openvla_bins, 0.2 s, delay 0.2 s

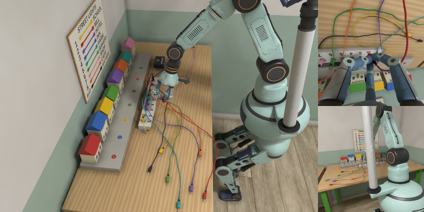R 25 -39 1320, -20 81 54, -54 37 -76, 2, tips 0 -4 143, 11 3 146, -11 3 146. Base. Camera 1790, -2 -72 -69

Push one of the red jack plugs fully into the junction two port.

102 136 140 106 129 141 15 128 128 128 128 128 128 128 128 128 128 128 128
